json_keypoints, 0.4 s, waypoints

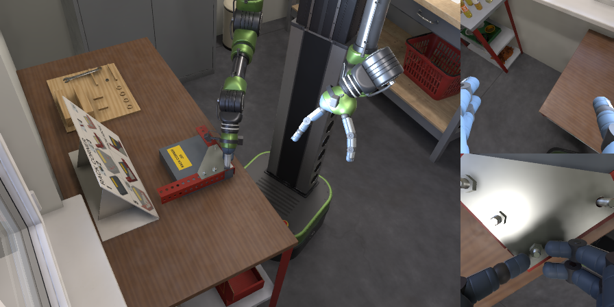R 459 2 65, 0 0 -100, -81 -58 0, 13, tips 0 -16 129, 12 17 131, -12 12 129. L 512 338 434, 62 16 -77, 12 -99 -11, 126, tips 0 75 145, 12 -74 147, -12 -74 147. Base. Camera 1267 600 1229, -54 -39 -74, -63 78 4
{"right": {"points": [459.0, 2.1, 185.5, 472.8, 11.4, 65.5, 445.8, -7.8, 65.5], "thumb": [0.0, -15.8, 128.8], "index": [11.5, 16.6, 131.3], "middle": [-11.5, 12.2, 128.8]}, "left": {"points": [437.1, 318.8, 525.8, 520.8, 266.0, 426.1, 502.8, 410.2, 441.7], "thumb": [0.0, 75.2, 145.4], "index": [11.5, -74.1, 146.5], "middle": [-11.5, -74.1, 146.5]}, "base": [0.0, 0.0, 0.000]}

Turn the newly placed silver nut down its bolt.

{"right": {"points": [458.2, 0.4, 185.0, 468.3, 13.4, 64.9, 447.1, -14.4, 65.2], "thumb": [0.0, -16.8, 129.8], "index": [11.5, 15.9, 130.5], "middle": [-11.5, 15.2, 130.8]}, "left": {"points": [437.2, 318.8, 525.7, 520.9, 266.0, 426.0, 502.8, 410.1, 441.6]}, "base": [0.0, 0.1, 0.000]}
